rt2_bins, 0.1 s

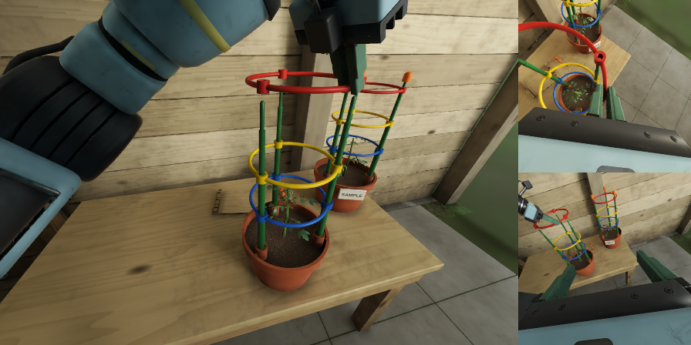R 235 -396 1315, 88 21 -43, 24 -97 2, 110. L 544 -76 1243, 41 -40 -82, -70 -71 0, 8. Base. Head 9 33. Camera 217 13 1286, 83 13 -55, 15 -99 0

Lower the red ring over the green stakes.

0 128 128 128 128 128 128 0 128 128 124 128 128 128 255 128 128 128 128 128
